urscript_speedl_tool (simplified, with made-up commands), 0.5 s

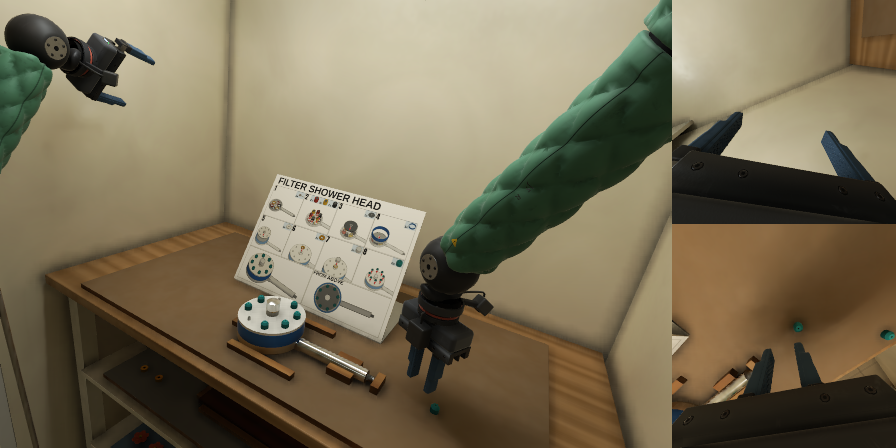R 198 418 500, 0 100 0, 53 0 -85, 29. L -464 16 896, 28 22 93, -58 82 -2, 110. Base. Camera 486, 4 32 95, 99 -12 0

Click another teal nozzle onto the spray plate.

right: speedl(in_tool([0.033, 0.048, 0.037, 0.00, 0.00, 0.00]), a=5)
right: rq_move(187)
left: speedl(in_tool([0.000, 0.000, 0.001, 0.00, 0.00, 0.00]), a=5)
left: rq_move(0)
set_base([0.000, 0.000, 0.000])
